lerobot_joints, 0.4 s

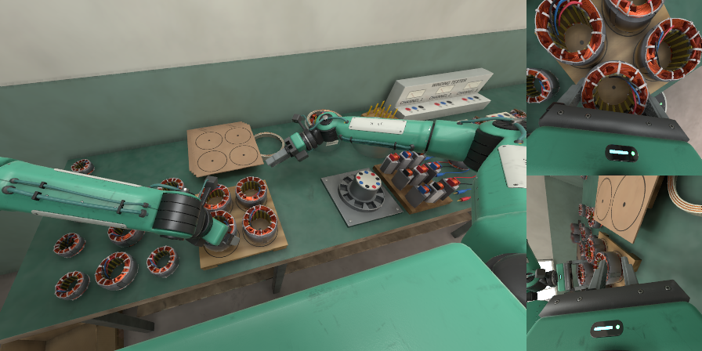R joints 75 56 -95 94 -36 47 -20, 587 -178 106, -1 87 -50, 41 -45 -79, 28. L joints 93 27 -115 132 57 -63 70, 406 26 76, 24 -24 -94, -71 -71 0, 99. Torso joints 627. Base. Head -16 50. Camera 131 -22 613, 62 -17 -77, -27 -96 0
{"right_j1.pos": 74.8, "right_j2.pos": 56.0, "right_j3.pos": -95.0, "right_j4.pos": 94.4, "right_j5.pos": -35.6, "right_j6.pos": 47.4, "right_j7.pos": -20.0, "right_grip.pos": 25, "left_j1.pos": 93.3, "left_j2.pos": 26.9, "left_j3.pos": -114.7, "left_j4.pos": 132.2, "left_j5.pos": 56.5, "left_j6.pos": -63.0, "left_j7.pos": 69.8, "left_grip.pos": 90, "t1.pos": 626.7, "forward.pos": 0.0, "left.pos": 0.0, "turn_left.pos": 0.0, "pan.pos": -15.5, "tilt.pos": 49.8}

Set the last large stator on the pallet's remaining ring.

{"right_j1.pos": 72.1, "right_j2.pos": 54.4, "right_j3.pos": -94.3, "right_j4.pos": 88.5, "right_j5.pos": -26.5, "right_j6.pos": 49.9, "right_j7.pos": -13.0, "right_grip.pos": 25, "left_j1.pos": 93.6, "left_j2.pos": 27.0, "left_j3.pos": -114.5, "left_j4.pos": 132.5, "left_j5.pos": 56.7, "left_j6.pos": -63.1, "left_j7.pos": 69.9, "left_grip.pos": 81, "t1.pos": 627.6, "forward.pos": 0.1, "left.pos": 0.1, "turn_left.pos": 0.0, "pan.pos": -15.5, "tilt.pos": 49.8}
